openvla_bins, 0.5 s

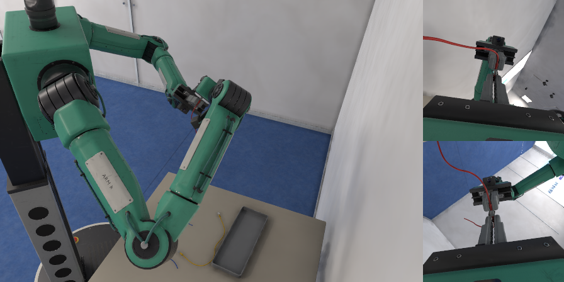R -16 -136 1012, -31 -19 93, -76 -55 -36, 4. L -40 -114 1029, 31 18 -93, -75 -56 -36, 4. Camera 988, 3 -78 -63

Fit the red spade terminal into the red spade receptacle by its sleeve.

137 114 130 128 128 128 0 128 128 128 128 128 128 1
